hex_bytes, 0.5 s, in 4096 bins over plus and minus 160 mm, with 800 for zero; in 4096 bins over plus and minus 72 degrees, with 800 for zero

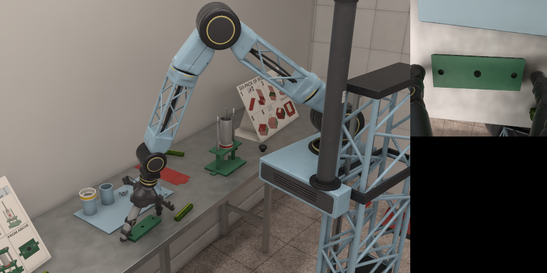R -230 920 1281, -18 98 10, 56 2 83, 152, tips 0 -93 176, 30 125 157, 0 91 178, -30 125 157. Base. Camera 1729, -1 42 91, 100 1 0

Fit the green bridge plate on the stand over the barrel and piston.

7FF7FB852800800800000800800800800800800800800800800800800800800800
